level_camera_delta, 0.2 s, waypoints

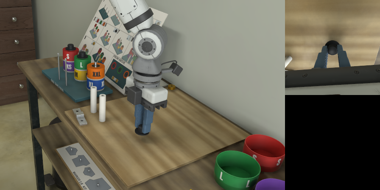R 33 446 712, -1 100 0, 61 0 -79, 21. Camera 1319, 3 45 89, 100 -7 0

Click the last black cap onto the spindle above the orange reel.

R478476539500500500491
